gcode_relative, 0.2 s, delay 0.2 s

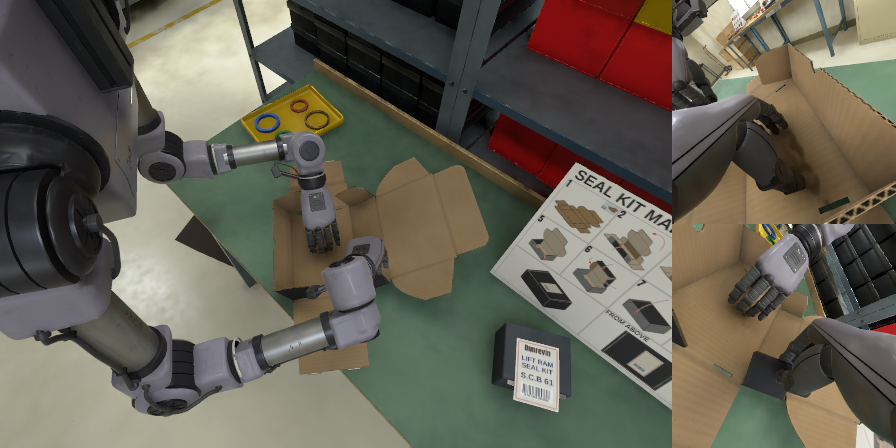R 385 -123 76, 26 -7 -96, 25 97 0, 0, tips 15 42 122, 21 53 126, 5 53 127, -10 40 118, -28 49 110. L 299 37 17, 0 -1 -100, 12 99 -1, 73, tips 15 -3 124, 24 -90 125, 5 -91 125, -15 -91 122, -37 -89 109. Base. Camera 275 -452 841, 8 52 -85, 96 -26 -6

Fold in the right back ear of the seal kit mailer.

T1 G91 G1 X10.8 Y-3.0 Z-0.1 A1.2 B3.3 C0.5 S0.0
T1 M100 (middle) 0.0 -1.5 -1.1
